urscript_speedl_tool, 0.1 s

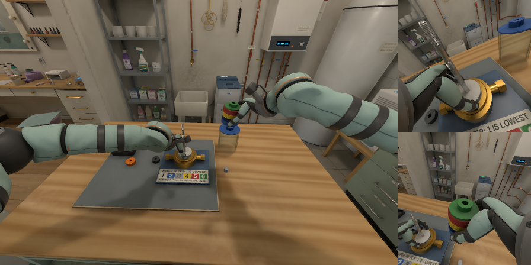R 101 251 419, -63 77 12, 20 0 98, 48, tips 13 8 105, 18 69 105, 3 69 106. L -59 418 443, 38 92 6, 14 0 -99, 33, tips 12 -8 105, 12 -69 105, 5 -37 53. Base. Head 1 28. Camera 488, 0 59 81, 100 0 0

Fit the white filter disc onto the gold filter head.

speedl(in_tool([0.000, 0.000, 0.000, 0.00, 0.00, 0.00]), a=5) # right
rq_move(149) # right
set_thumb([0.000, 0.000, 0.000]) # right
set_index([0.000, 0.000, 0.000]) # right
set_middle([0.000, 0.000, 0.000]) # right
speedl(in_tool([0.000, 0.000, 0.000, 0.00, 0.00, 0.00]), a=5) # left
rq_move(136) # left
set_thumb([0.002, 0.024, 0.000]) # left
set_index([0.001, -0.024, 0.000]) # left
set_middle([0.000, 0.000, 0.000]) # left
set_base([0.000, 0.000, 0.00])
set_head([0.00, 0.00])
